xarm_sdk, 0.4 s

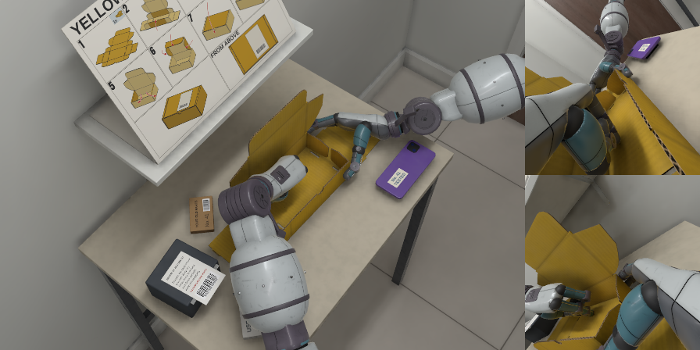R 819 -34 36, 3 95 -31, 100 -3 0, 119, tips 22 -12 150, 30 137 146, 6 139 144. L 855 75 22, 31 -25 -91, 7 97 -24, 0, tips 29 -55 100, 28 -50 149, 8 -54 93. Base. Camera 323 661 1338, 38 -37 -85, -75 -66 -5
right.set_servo_cartesian([819.3, -34.2, 36.3, -179.7, -71.7, 88.0])
right.set_gripper_position(850)
right.move_thumb(22.3, -11.8, 149.5)
right.move_index(30.0, 136.7, 146.1)
right.move_middle(5.8, 139.1, 144.4)
left.set_servo_cartesian([855.0, 74.6, 21.7, -165.0, 18.7, -179.2])
left.set_gripper_position(0)
left.move_thumb(29.2, -54.9, 99.7)
left.move_index(27.7, -49.9, 149.0)
left.move_middle(8.2, -54.2, 93.1)
base.move(0.0, 0.0, 0.0)

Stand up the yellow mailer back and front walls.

right.set_servo_cartesian([823.0, -34.0, 34.0, -178.9, -71.5, 87.7])
right.set_gripper_position(813)
right.move_thumb(20.3, 7.0, 152.5)
right.move_index(29.1, 122.7, 151.2)
right.move_middle(5.9, 132.2, 148.8)
left.set_servo_cartesian([854.2, 76.6, 15.7, -165.4, 18.3, -179.3])
left.move_thumb(29.2, -55.3, 99.8)
left.move_index(28.8, -44.3, 146.1)
left.move_middle(8.1, -54.2, 93.4)
base.move(-0.1, -0.1, 0.0)
